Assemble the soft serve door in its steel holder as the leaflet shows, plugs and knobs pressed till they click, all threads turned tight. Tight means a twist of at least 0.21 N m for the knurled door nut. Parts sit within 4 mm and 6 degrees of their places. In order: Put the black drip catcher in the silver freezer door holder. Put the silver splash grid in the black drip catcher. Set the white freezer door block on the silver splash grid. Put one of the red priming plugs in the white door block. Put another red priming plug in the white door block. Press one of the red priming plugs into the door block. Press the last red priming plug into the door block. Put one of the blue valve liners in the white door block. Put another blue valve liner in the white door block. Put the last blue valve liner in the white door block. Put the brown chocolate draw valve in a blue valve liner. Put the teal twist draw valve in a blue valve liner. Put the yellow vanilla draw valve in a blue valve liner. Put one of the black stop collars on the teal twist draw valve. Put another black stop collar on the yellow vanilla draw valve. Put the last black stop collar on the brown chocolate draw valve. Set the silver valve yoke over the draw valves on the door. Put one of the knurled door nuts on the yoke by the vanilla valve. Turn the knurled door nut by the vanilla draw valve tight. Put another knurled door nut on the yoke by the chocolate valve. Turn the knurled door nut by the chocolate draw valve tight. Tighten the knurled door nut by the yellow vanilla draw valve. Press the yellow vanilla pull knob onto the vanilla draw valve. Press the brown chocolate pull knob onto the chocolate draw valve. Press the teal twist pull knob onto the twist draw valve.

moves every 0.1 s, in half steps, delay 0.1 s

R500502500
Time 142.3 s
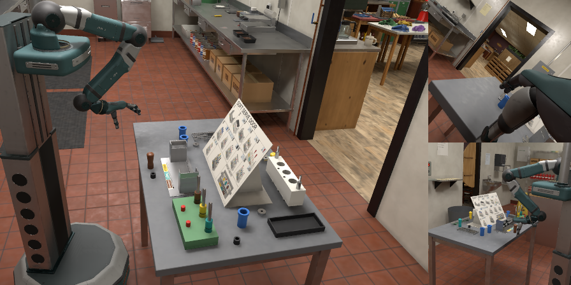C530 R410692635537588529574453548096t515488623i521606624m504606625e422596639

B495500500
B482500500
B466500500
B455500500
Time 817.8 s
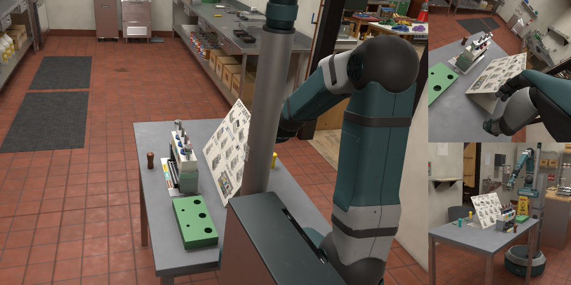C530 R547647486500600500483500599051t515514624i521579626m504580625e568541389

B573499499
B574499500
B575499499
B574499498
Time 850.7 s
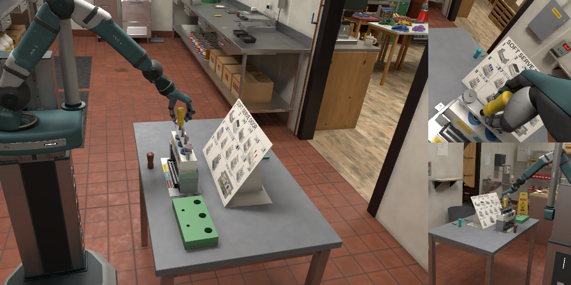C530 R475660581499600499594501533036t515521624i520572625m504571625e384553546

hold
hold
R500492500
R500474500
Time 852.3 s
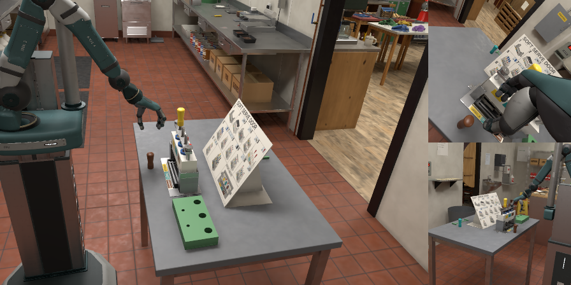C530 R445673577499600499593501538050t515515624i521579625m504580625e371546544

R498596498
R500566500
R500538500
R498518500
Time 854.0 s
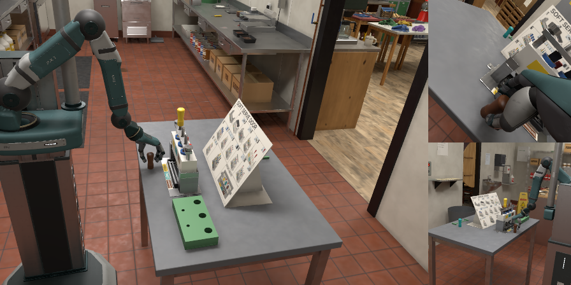C530 R445709577499600499593501538033t515524624i521570625m504573625e401571556

hold
R500502500t500503500i500497500m500496500
hold
Ri500496500m500496500
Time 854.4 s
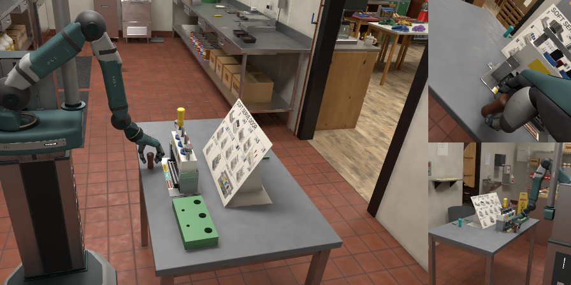C530 R445709577499600499593501538033t515523624i521571625m504571625e402571556

Rt500503500i500497500m500496500
Ri500497500m500496500
Rt499503500i500496500m500496500
Rt499503500m500496500
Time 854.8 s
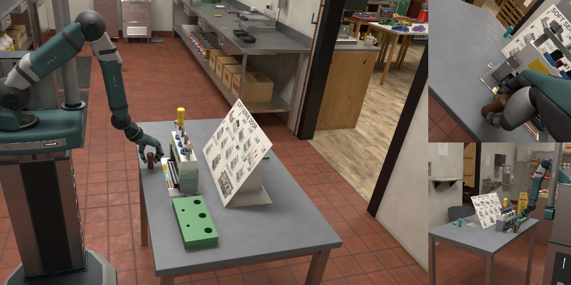C530 R445709577499600499593501538024t516527624i521566625m504565625e402571556

Rt500503500i500496500m500496500
Rt500498500i500501500m500496500
Rt500499500i499500500m501500500
Rt500506499i500497499m500500499
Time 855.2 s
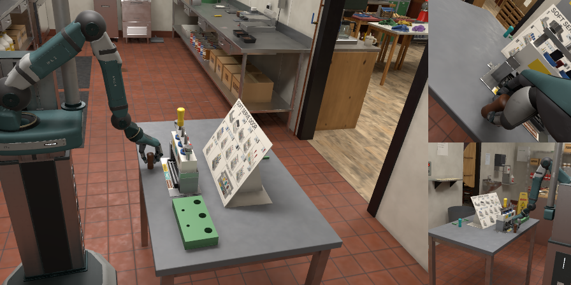C530 R445709577499600499593501538019t515528624i521564625m504561625e402571556

Rt501510498i500494499m500498499
Rt501506499i500497499m500499499
Rt501505499i500496499m500498499
Rt501506498i500495498
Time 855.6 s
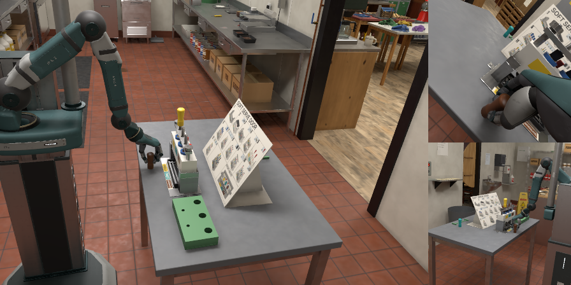C530 R445709577499600499593501538018t515530624i521563625m504561625e402571556

Rt500507498m500497499
Rt500508498i499494498
Ri499494499
Rt501509498
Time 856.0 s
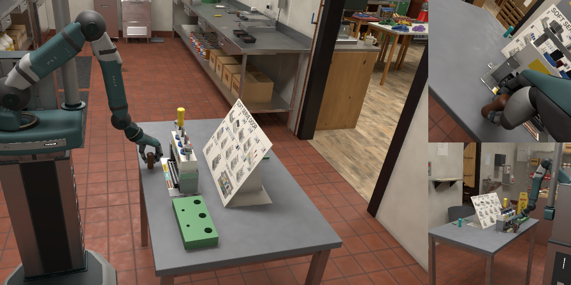C530 R445709577499600499593501538017t515530624i521563625m504561624e402571556

R500492500
R500476500
R500446500t501509498i500493498
R502414500
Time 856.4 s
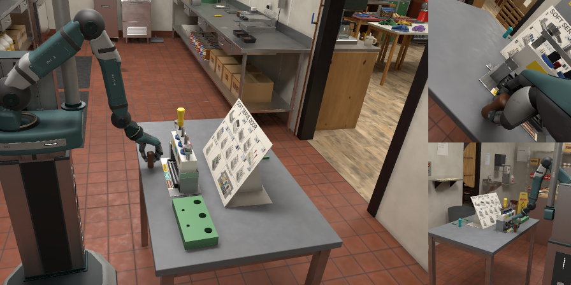C530 R445707577499600499593501538017t515530624i521563625m504561625e400569555

R509392494500502500500m500497499
R522384485500506500500t501511497i499492497m500496499
R540390474500510500500t501512497i499491497
R560400461500514500500
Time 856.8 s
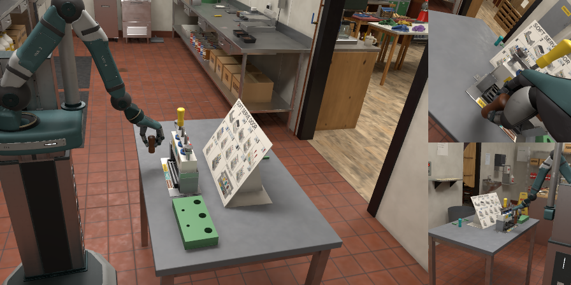C530 R447686576500600500593500536016t515530624i521562625m504560625e386554548

R574412452500516502500
R583422445498516502500
R586426442498516500500
R586428440500516500500
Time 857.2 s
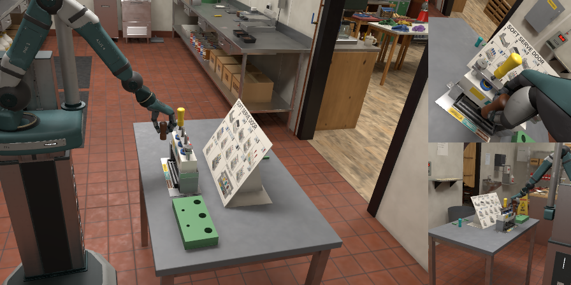C530 R461666567499600500597501525016t515530624i521562625m504560625e378549541

R580436443500514500500
R571448449500512500500
R554466463500508498500
R534486475500504498500
